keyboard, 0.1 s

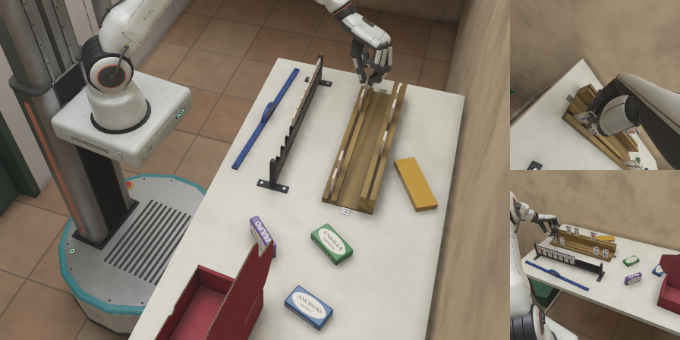R 310 1037 1254, -2 94 -35, 95 -9 -30, 2, tips 21 53 176, 34 77 178, 9 77 177, -14 57 91, -30 56 82. Base. Camera 1118, -2 75 66, 100 2 0

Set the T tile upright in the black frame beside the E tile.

> r7 q1 l2 x2 ring 0 0 -2 little 0 1 -2
